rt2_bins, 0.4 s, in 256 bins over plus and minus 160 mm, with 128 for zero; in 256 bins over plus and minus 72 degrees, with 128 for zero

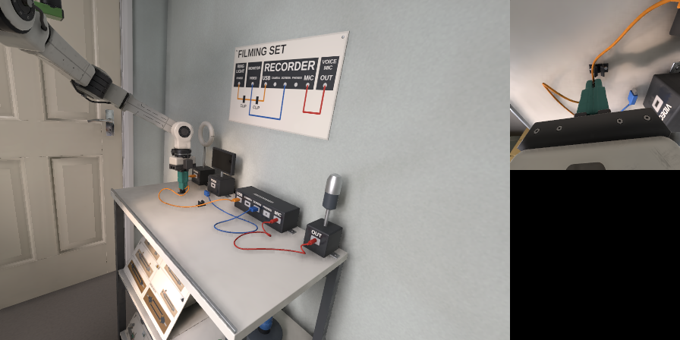R 818 145 40, 1 -10 -99, 99 11 0, 3. Base. Camera 354 -712 383, 69 68 -25, 72 -69 12

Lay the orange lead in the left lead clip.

0 134 116 126 137 129 118 244 128 128 128
